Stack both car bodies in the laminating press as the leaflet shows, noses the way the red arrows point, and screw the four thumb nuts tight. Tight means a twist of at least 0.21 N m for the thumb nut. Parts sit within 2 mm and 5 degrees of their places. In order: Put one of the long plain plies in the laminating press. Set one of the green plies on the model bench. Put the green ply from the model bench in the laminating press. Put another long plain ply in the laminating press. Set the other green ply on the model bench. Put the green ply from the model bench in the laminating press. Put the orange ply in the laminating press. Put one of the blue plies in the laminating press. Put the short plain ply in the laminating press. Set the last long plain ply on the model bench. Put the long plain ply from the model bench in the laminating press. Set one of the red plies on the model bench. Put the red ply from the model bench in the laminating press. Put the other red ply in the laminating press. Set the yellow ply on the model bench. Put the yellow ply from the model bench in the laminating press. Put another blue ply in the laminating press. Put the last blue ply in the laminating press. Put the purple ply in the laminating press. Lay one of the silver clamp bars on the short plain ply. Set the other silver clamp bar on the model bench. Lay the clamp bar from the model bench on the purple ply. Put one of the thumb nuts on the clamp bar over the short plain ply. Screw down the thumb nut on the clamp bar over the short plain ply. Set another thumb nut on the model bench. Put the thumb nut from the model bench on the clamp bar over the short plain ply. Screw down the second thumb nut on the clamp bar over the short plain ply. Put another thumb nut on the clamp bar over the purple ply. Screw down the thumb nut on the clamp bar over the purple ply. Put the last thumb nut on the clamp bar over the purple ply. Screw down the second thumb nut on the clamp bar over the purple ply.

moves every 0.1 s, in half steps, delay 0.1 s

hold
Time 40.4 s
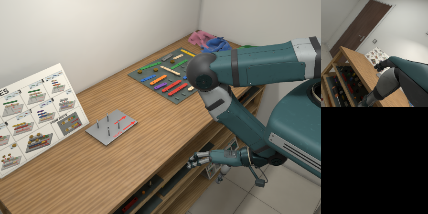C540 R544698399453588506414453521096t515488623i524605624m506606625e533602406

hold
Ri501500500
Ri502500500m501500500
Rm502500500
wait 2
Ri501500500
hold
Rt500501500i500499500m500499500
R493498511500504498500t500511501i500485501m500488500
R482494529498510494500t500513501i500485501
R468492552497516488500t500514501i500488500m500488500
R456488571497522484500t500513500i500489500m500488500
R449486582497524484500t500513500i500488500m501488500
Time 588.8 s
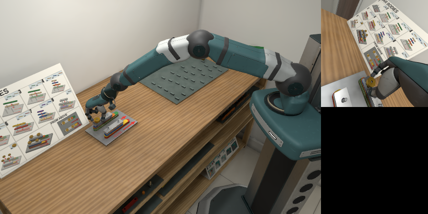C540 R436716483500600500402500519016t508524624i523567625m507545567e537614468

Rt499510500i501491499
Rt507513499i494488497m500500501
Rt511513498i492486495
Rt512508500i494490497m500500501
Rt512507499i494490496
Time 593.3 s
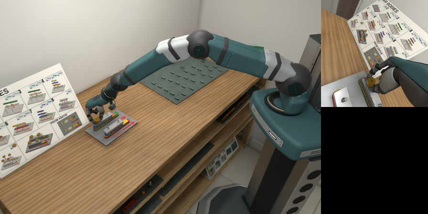C540 R436716483500600500402500519002t501535624i529558626m507545570e537614468

Rt513508498i493489495
Rt514509497i492489495
Rt516510497
Rt516511497i495488495
Ri497487495
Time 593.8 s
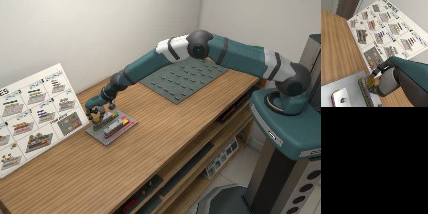C540 R436716484500600500402500519006t505532623i521561626m507545570e537614468

Rt514512497
Rt511495501i497503500
Rt511492501i498506500
Rt510493501i499506500
Rt499497500i505503500
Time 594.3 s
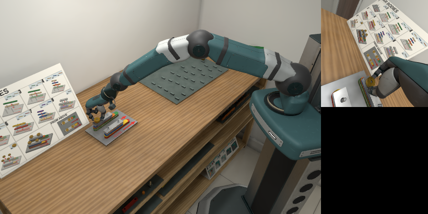C540 R436716483500600500402500518014t512526624i515565626m507545570e537614468

Rt489502500i512498500
Rt484506500i515494500
R501500502t487508500i511492500
Rt496509500i503491499
Rt506512499i496488497
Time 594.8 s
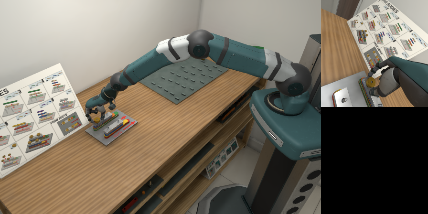C540 R436716483500600500402500519008t499529624i531561626m507545570e538614468

Rt511514498i492486496
R501500497t512508499i493489496
hold
R500500500t512507499i494490496
Rt513508498i493490495
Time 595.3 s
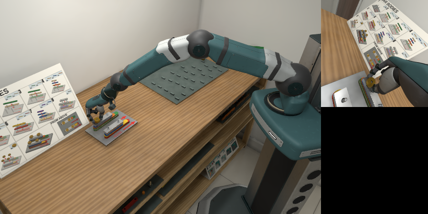C540 R436716483500600500402500519002t502534624i528558625m507545570e537614468

Rt515508497i493490495
Rt516509497i493490495
Rt517510497i494489496
Ri495488496
Rt518513497i497488496
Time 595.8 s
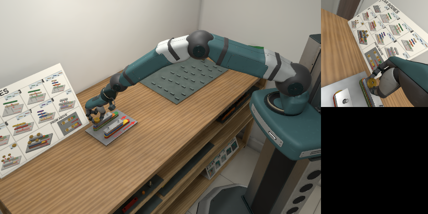C540 R436716482500600500402500518007t502530623i520561625m507545570e537614467

Rt514497501i496502500
Rt511494501i498505500
Rt509493501i498506500
Rt501497500i502503500
Rt491500500i509500500
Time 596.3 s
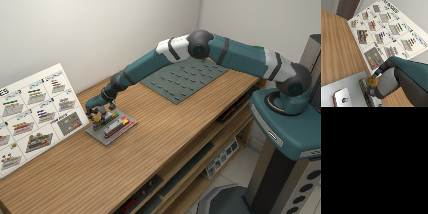C540 R436716483500600500402500518018t515524624i515567626m507545570e537614467

Rt485505500i514495500
Rt485508500i514493500
Rt493509500i507492499
Rt502511500i498490498
Rt510513499i493487497
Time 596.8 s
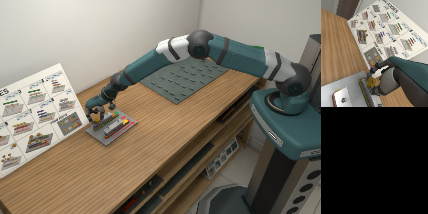C540 R436716483500600500402500519003t500533624i530558625m507545570e537614468

Rt511512498i493487496
Rt512508499i494490496
Ri494490496
Rt512508498i493490495
Rt513509497i493490495
Rt515509497i493490495
